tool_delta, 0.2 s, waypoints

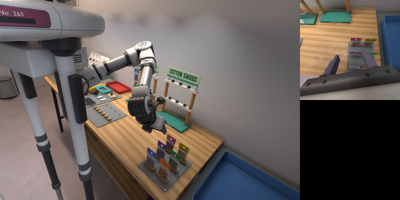R 72 410 531, 38 78 50, 86 -8 -51, 66. Base. Camera 1404, 4 45 89, 100 -10 0

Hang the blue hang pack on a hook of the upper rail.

R368488539491510524500 B500500500
